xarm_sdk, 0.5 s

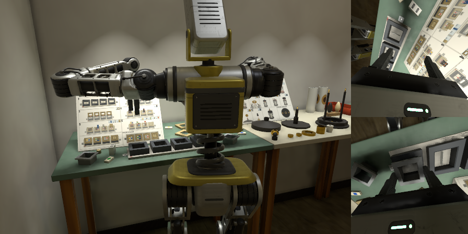R 274 -6 77, 0 0 -100, -26 97 0, 69. L 260 311 192, 0 0 -100, 89 46 0, 84. Base. Camera -763 123 429, 97 -1 -26, -1 -100 -2
right.set_servo_cartesian([273.9, -5.8, 76.9, 179.8, -0.1, -165.1])
right.set_gripper_position(531)
left.set_servo_cartesian([259.9, 311.1, 191.6, 180.0, 0.0, 117.5])
left.set_gripper_position(649)
base.move(0.0, 0.0, 0.0)

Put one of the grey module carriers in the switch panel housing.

right.set_servo_cartesian([273.8, -6.8, 64.2, 179.8, -0.1, -165.1])
right.set_gripper_position(450)
